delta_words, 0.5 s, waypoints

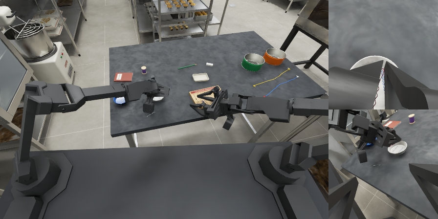R 131 485 422, -78 43 46, 55 12 82, 66. L -35 591 593, 17 74 66, 97 0 -25, 3. Camera 640, 0 79 62, 100 0 0

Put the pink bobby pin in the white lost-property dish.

R right 0 L left 1 down 31 away 4 tipaway 0 close 2
